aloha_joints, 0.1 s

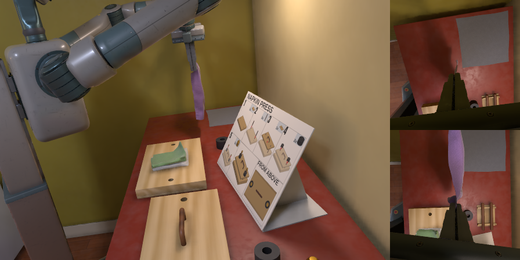R joints 115 22 -101 97 -72 75 -155, 615 -15 342, 13 16 -98, 75 -66 -1, 2. L joints 112 23 -108 66 112 -90 99, 737 185 342, 1 0 -100, 85 -52 1, 2. Torso joints 750. Base. Camera -67 -1121 565, 47 81 -36, 83 -54 -14
[1.961, 0.398, -1.891, 1.151, 1.954, -1.565, 1.720, 0.02, 1.999, 0.381, -1.763, 1.701, -1.264, 1.304, -2.713, 0.01, 0.750, 0.000, 0.000, 0.000]

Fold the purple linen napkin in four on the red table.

[1.961, 0.398, -1.891, 1.151, 1.954, -1.565, 1.719, 0.00, 1.999, 0.381, -1.762, 1.701, -1.264, 1.305, -2.714, 0.00, 0.750, 0.000, 0.000, 0.000]
